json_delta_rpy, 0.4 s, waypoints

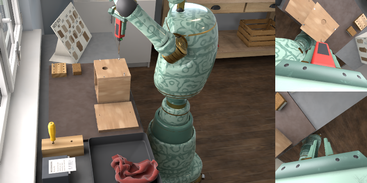R 425 -341 286, 2 1 -100, 0 -100 -1, 20. L 360 27 405, 3 2 -100, 77 -64 1, 42. Base. Camera 33 1634 1215, 10 -80 -59, -98 -17 6

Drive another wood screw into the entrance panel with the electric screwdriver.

{"right": {"position": {"x": -0.3, "y": 0.1, "z": 0.0}, "rotation": {"roll": 0.1, "pitch": 0.0, "yaw": 0.0}}, "left": {"position": {"x": 12.7, "y": -29.2, "z": -1.5}, "rotation": {"roll": -0.4, "pitch": -0.4, "yaw": 0.0}, "grip": 0.29}}
